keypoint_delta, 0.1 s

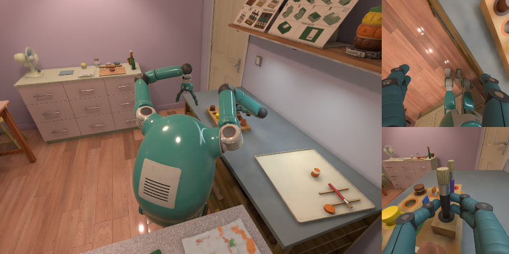R 344 696 1286, -48 26 84, 87 1 50, 15, tips 0 -17 146, 12 15 147, -12 16 147. L -22 647 1265, 0 100 0, 93 0 -37, 126, tips 0 75 145, 12 -74 147, -12 -74 147. Base. Camera 796, 1 56 83, 100 -1 0

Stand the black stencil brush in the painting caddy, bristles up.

R500500500495500497505500503t500497500i500503500m500504500 L500500500 B500500500
